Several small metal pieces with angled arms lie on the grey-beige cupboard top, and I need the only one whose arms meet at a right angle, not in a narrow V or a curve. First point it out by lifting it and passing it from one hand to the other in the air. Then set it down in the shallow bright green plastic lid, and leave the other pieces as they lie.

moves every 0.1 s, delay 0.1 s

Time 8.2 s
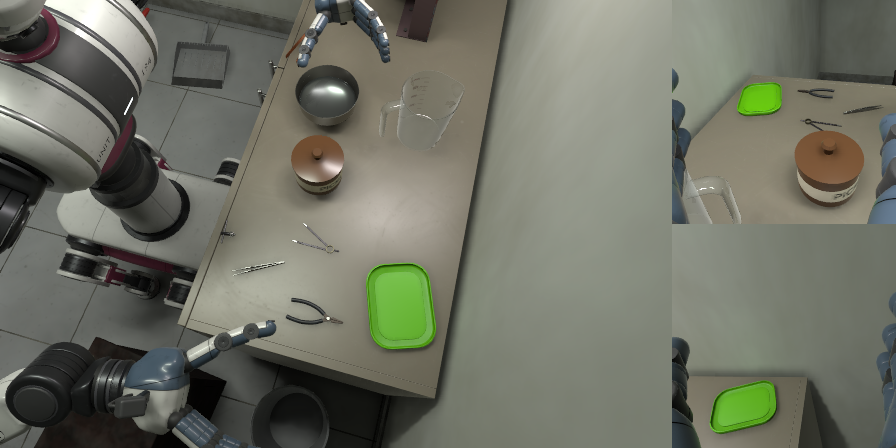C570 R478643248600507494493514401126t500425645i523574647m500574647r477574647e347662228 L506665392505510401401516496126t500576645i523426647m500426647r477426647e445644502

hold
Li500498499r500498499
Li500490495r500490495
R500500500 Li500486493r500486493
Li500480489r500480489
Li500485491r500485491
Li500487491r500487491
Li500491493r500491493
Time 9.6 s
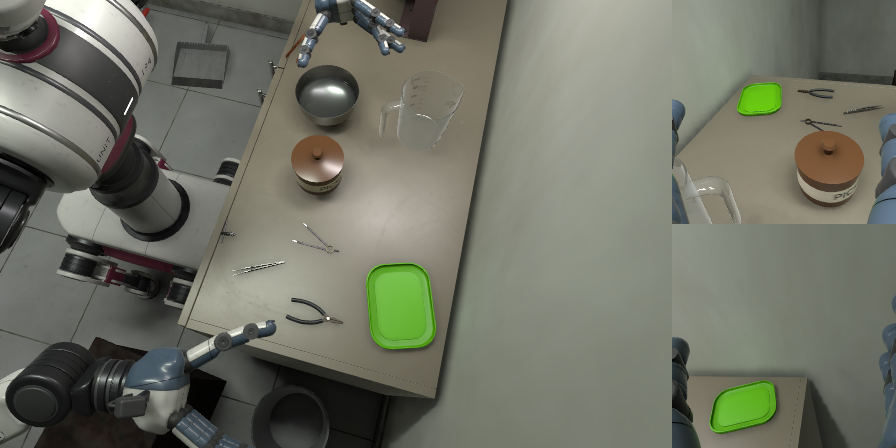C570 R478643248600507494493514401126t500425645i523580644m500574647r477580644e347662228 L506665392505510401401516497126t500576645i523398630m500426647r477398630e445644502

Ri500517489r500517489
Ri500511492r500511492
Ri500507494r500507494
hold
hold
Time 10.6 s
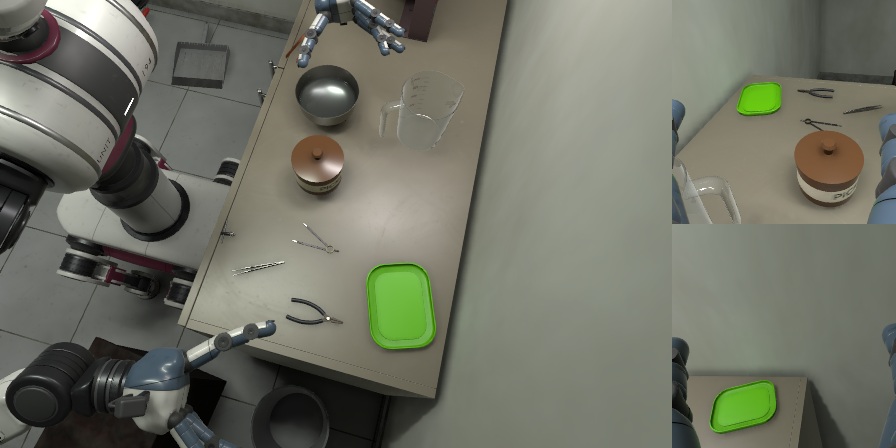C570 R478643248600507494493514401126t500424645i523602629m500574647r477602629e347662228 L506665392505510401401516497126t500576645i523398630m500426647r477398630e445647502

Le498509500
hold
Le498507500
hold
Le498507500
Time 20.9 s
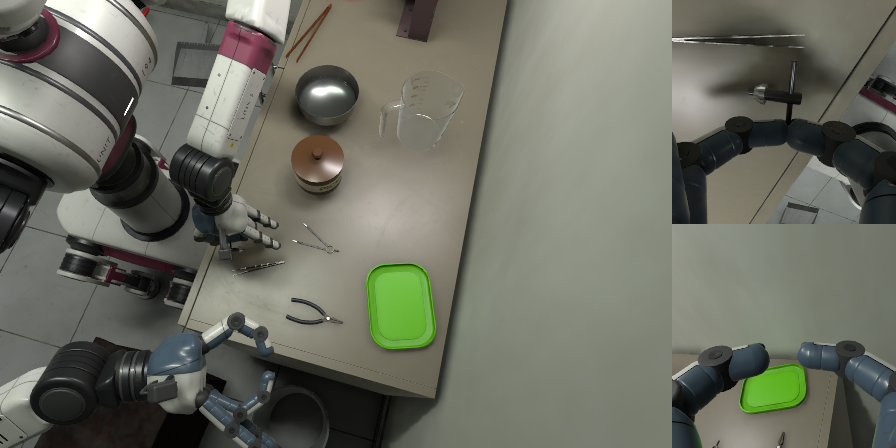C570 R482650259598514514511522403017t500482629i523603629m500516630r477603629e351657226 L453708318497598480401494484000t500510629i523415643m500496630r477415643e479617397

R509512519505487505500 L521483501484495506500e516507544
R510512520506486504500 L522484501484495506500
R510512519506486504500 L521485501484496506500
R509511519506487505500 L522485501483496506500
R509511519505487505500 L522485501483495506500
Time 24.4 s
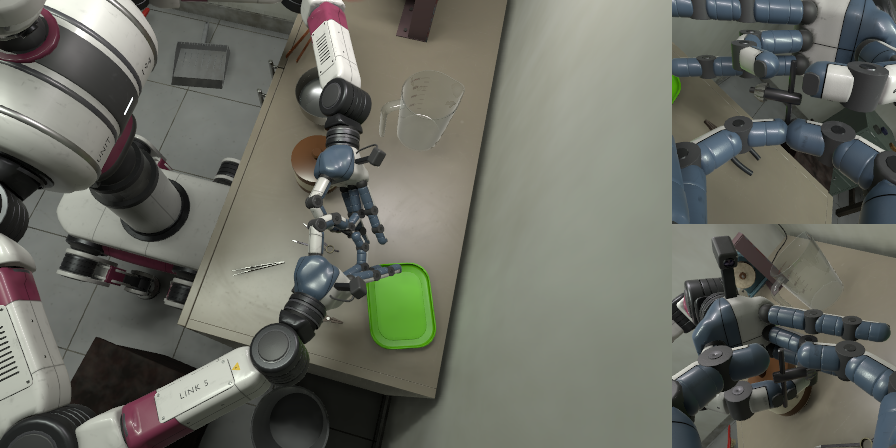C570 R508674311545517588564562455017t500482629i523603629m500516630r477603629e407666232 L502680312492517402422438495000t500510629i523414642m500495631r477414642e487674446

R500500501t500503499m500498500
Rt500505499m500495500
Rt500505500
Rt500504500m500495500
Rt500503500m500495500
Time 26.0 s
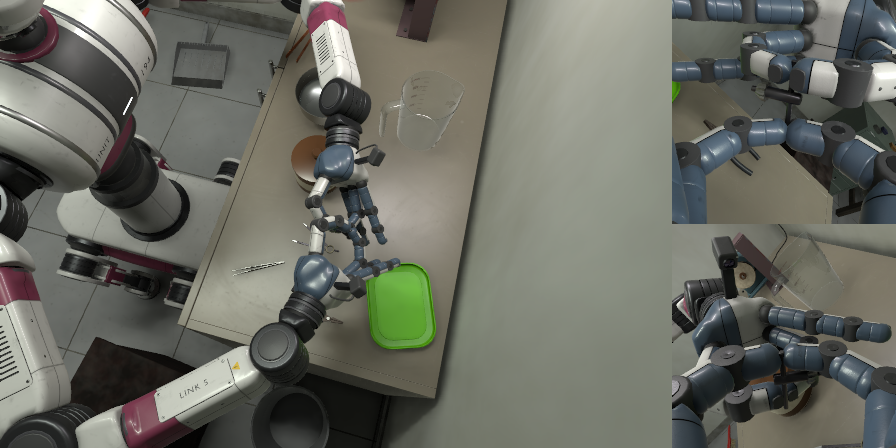C570 R508674312545517587564562455000t500489628i523594636m500506630r477594636e408666232 L502680312492517402422438495000t500510629i523414642m500495631r477414642e487674446

Lt500497498i500498499m500504498r500498499
Lt500499500i500499500m500501500r500499500
Ri500498501r500498501 Lt500501500m500499500
Lt500503500m500496500
Lt500507499i500493495m500490499r500493495
Ri500497502r500497502 Lt500505499i500491494r500491494
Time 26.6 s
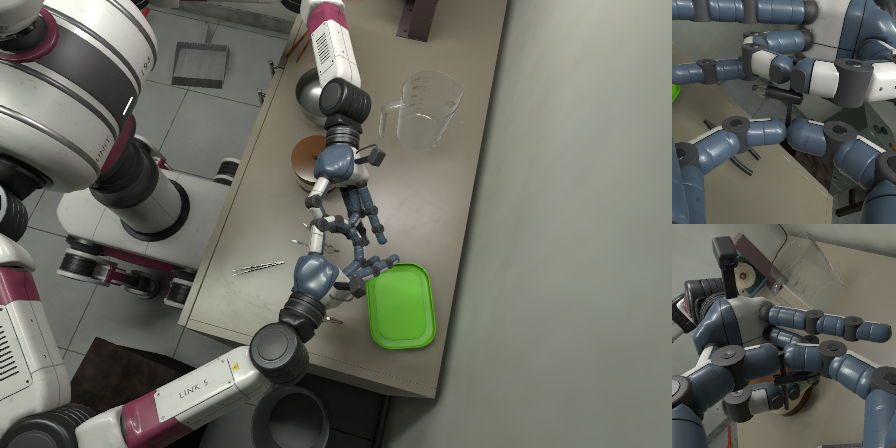C570 R508674312545517587564562455000t500489628i523590639m500506630r477590639e408666232 L502680312492517402422438495004t500513629i523414642m500491631r477414642e486674446

Li500486490m500494500r500486490
Lt500501500m500498500
R500501497 L500499503i500494495r500494495
R501503490e498507500 L500498510i500496497r500496497
R504507484499500501500e498511501 L501497519i500496497r500496497
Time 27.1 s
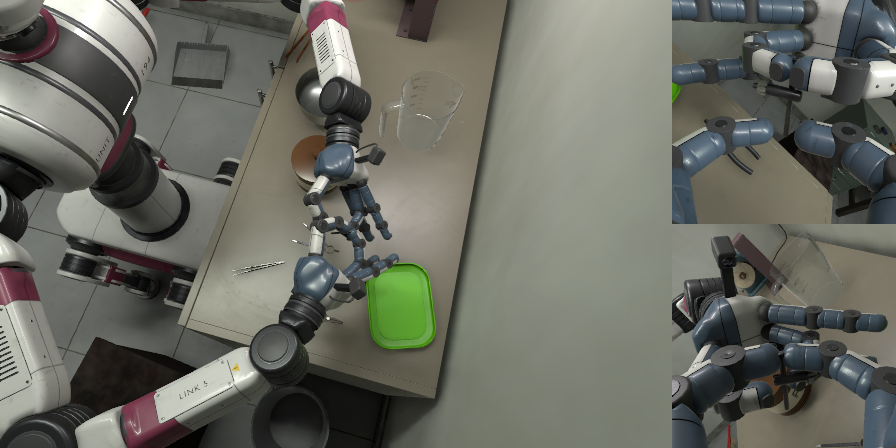C570 R508674310545517587564562455000t500489628i523588640m500506630r477588640e407667232 L502680314492517402422438495013t500516629i523403634m500486631r477403634e486673448

R509512482495501501500e501509502 L501496529
R513515484490502502500e507499503 L501495537t500507500i500496496m500493500r500496496
R514515488486502503500e510488502 L501495543t500515500i500497497m500485500r500497497
R513514491483503503500e511481502 L500495545t500516501m500485500
R512514492482503503500 L499496543
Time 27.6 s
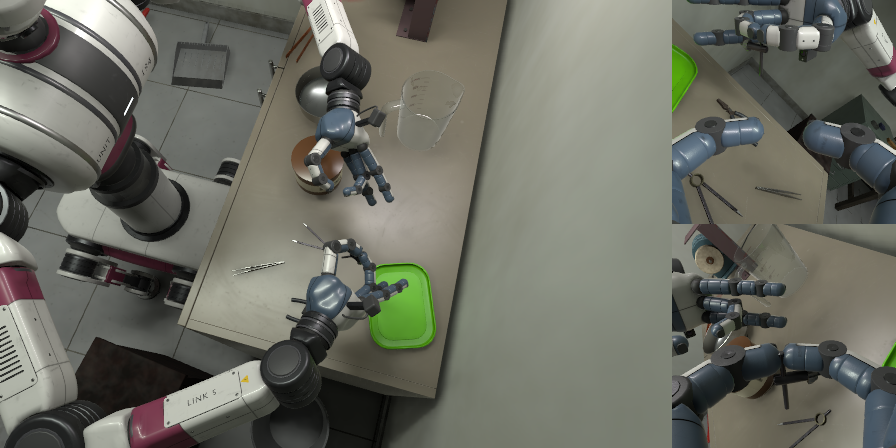C570 R514682302547535581560555442000t500489628i523588640m500506630r477588640e410665233 L503678333493517402422438495035t500526629i523398630m500474631r477398630e479674465

R512513492482503504500 L499497539t500506501
R512514493482504504500 L499499533
R513515493482504503500 L499499526t500501500
R512515494483503503500 L498499518
R511515494483503504500 L499500511
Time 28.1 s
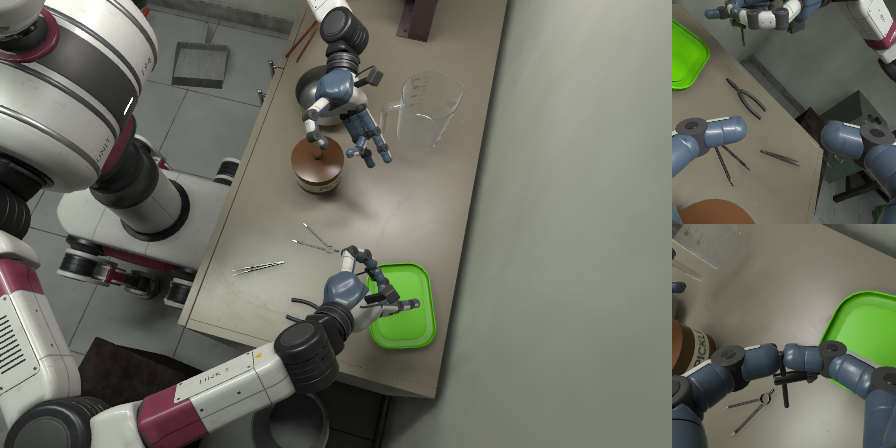C570 R521691298548563561553535423000t500489628i523588640m500506630r477588640e417655236 L502677350493517402422438495045t500532629i523398629m500470631r477398629e471674477

R511516495482503504500 L500501505
R512516495482503503500
R511516495482503503500
R510517496482504503500
R510517497482504503500
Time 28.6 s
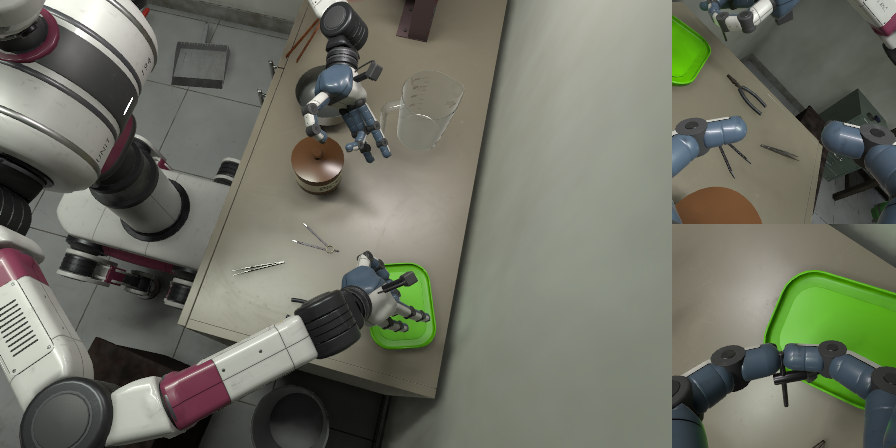C570 R527699295546580538547514413000t500489628i523588640m500506630r477588640e426647242 L502677350492517402422438495045t500532629i523398629m500470631r477398629e470674478

R510518497482503504500
R510518497483503504500
R509519498483503503500
R508519499482503503500
R507519499483503503500
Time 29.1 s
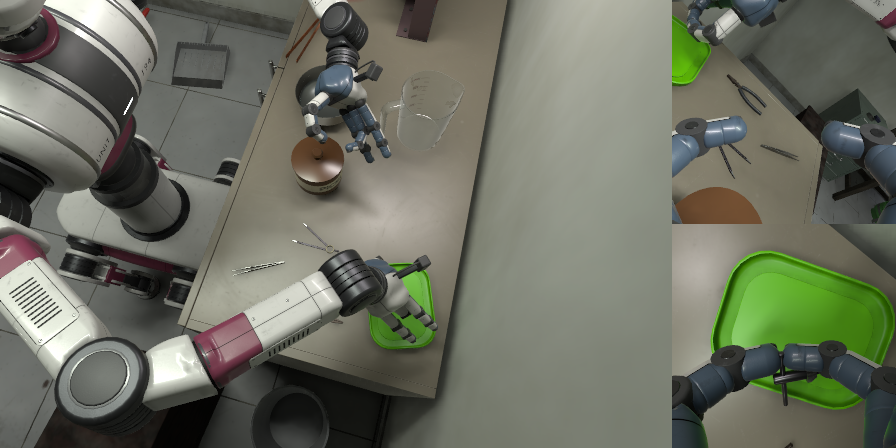C570 R531710293541591509542489410000t500489628i523588640m500506630r477588640e437643253 L502677350492517402422438495045t500532629i523398629m500470631r477398629e470674478

R506519499485503503500
R505519499488502502500
R503520499492501501500
R502519499
R501516500
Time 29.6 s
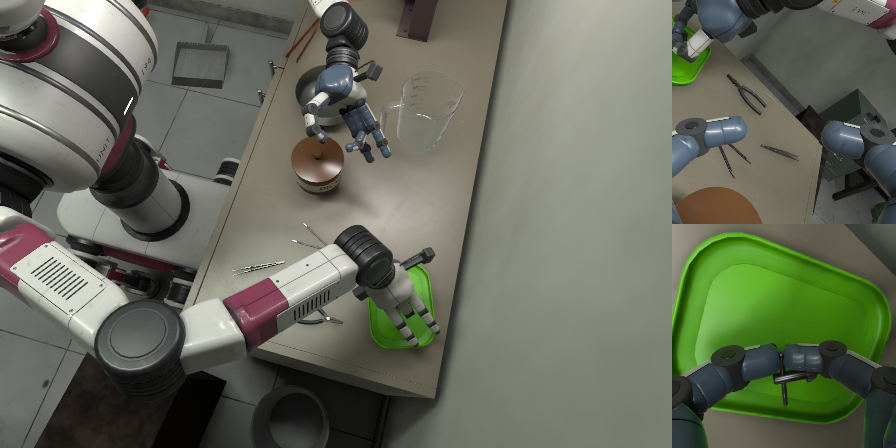C570 R534720291538592491540475412000t500489628i523588640m500506630r477588640e444644261 L502677351492517402422438495045t500532629i523398629m500470631r477398629e470674478

R501511500
R501506500
R500504500
hold
hold
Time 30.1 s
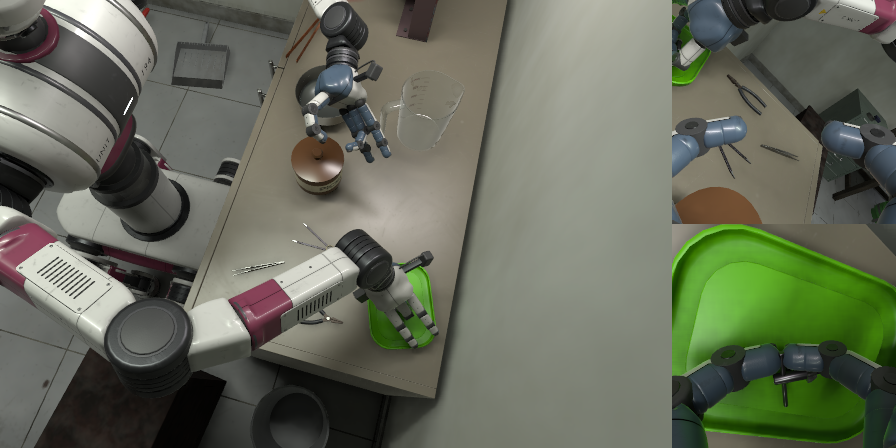C570 R534723292538592491540475412000t500489628i523588640m500506630r477588640e444646262 L502677350492517402422438495045t500532629i523398629m500470631r477398629e470674478

hold
Rt500501500m500497499
Rt500501500m500499500
Rt500499500m500501500
Rt500497500m500503500
Rt500496499m500504499
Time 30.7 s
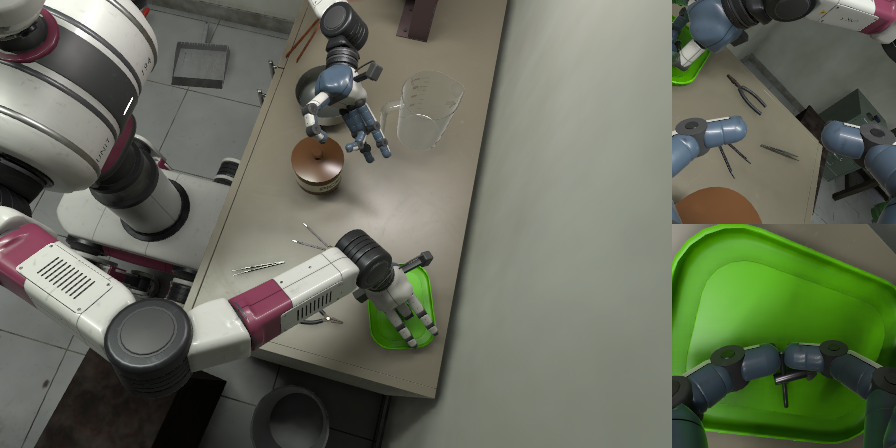C570 R534723292538592491540475412002t500488629i523588640m500508631r477588640e444646262 L502677350492517402422438495045t500532629i523398629m500470631r477398629e470674478

Rt500495500m500504499
Rt500497500i500504497m500505500r500504497
Rt500499500i500509493r500509493
Ri500511492r500511492
Ri500510492r500510492
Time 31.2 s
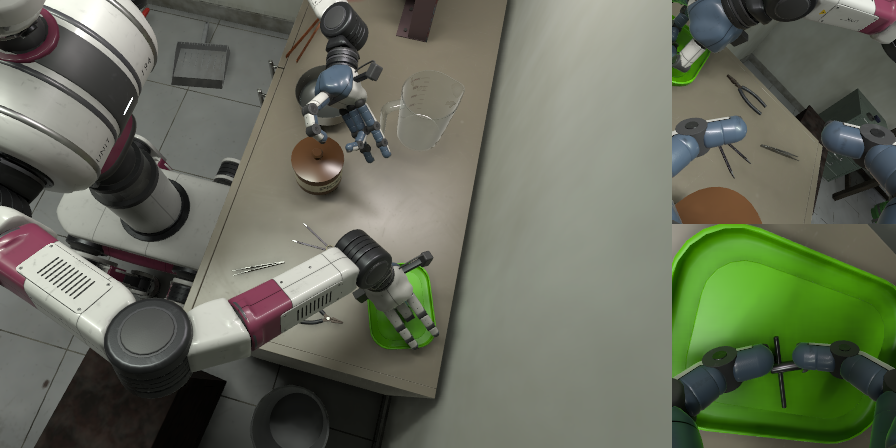C570 R534723291538592491540475412011t500484628i523595635m500514630r477595635e444646262 L502677350492517402422438495045t500532629i523398629m500470631r477398629e470674478

R500497500i500507495r500507495
R500491500t500500501
R499482500t500493501i500502498m500507500r500502498
R496473500t500485500i500501499m500515500r500501499
R492465501t500484501m500515500
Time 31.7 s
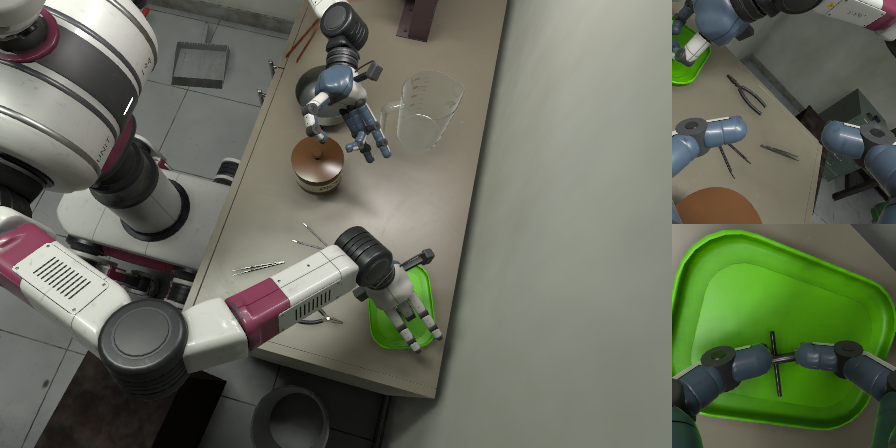C570 R533716291538592491540474412023t500479629i523602630m500520631r477602630e443642261 L502677350492517402422438495045t500532629i523398629m500470631r477398629e470674478

R487462502m500511500
R482462502
R477467502
R476473502e485485487
R478480502t500500499e487491488
